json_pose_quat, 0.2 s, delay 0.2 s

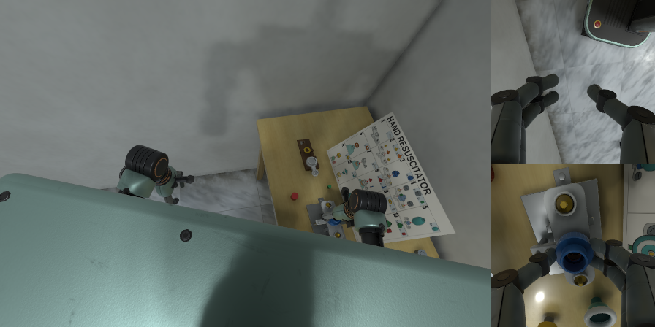R 315 -282 799, 0 0 -100, 20 -98 0, 36, tips 0 -27 145, 12 27 146, -12 26 146. L 271 276 918, 0 0 -100, -99 -17 0, 34, tips 0 26 145, 12 -25 147, -12 -25 146. Base. Camera 110 11 1605, 41 8 -91, 20 -98 0
{"right": {"position": [0.315, -0.282, 0.799], "rotation": [0.001, 0.995, 0.101, 0.000], "gripper": 0.036, "thumb": [0.000, -0.027, 0.145], "index": [0.012, 0.027, 0.146], "middle": [-0.012, 0.026, 0.146]}, "left": {"position": [0.271, 0.276, 0.918], "rotation": [0.002, -0.765, 0.643, -0.001], "gripper": 0.034, "thumb": [0.000, 0.026, 0.145], "index": [0.012, -0.025, 0.147], "middle": [-0.012, -0.025, 0.146]}, "base": [0.000, 0.000, 0.000]}

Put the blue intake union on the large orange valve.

{"right": {"position": [0.317, -0.281, 0.798], "rotation": [0.001, 0.937, -0.350, 0.001], "gripper": 0.022, "thumb": [0.000, 0.002, 0.134], "index": [0.012, 0.003, 0.138], "middle": [-0.012, 0.003, 0.138]}, "left": {"position": [0.271, 0.277, 0.918], "thumb": [0.000, 0.026, 0.146]}, "base": [0.000, 0.000, 0.001]}
